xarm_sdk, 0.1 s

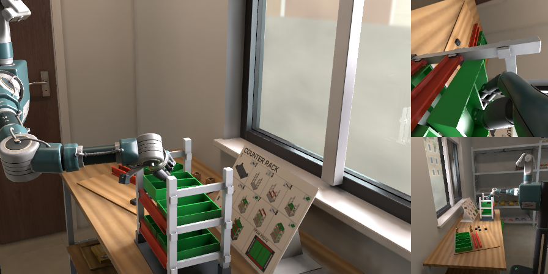R 569 -365 227, 58 19 -79, -24 97 5, 0, tips 15 40 124, 24 54 125, 6 55 125, -10 43 56, -22 42 51. Base. Camera 394 -1628 776, 21 93 -30, 98 -21 2
arm.set_servo_cartesian([569.0, -365.4, 227.0, 176.1, 37.3, -168.5])
arm.set_gripper_position(0)
arm.move_thumb(14.7, 40.2, 124.1)
arm.move_index(23.6, 54.2, 125.3)
arm.move_middle(5.9, 54.7, 124.6)
arm.move_ring(-9.9, 42.8, 55.7)
arm.move_little(-21.8, 41.6, 50.6)
base.move(0.0, 0.0, 0.0)

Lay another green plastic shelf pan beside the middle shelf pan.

arm.set_servo_cartesian([572.8, -369.1, 224.1, 176.1, 37.3, -168.5])
arm.move_thumb(15.1, 54.2, 119.0)
arm.move_index(22.2, 47.3, 122.7)
arm.move_middle(5.5, 48.1, 121.5)
arm.move_ring(-10.0, 42.9, 55.3)
arm.move_little(-21.1, 40.8, 51.3)
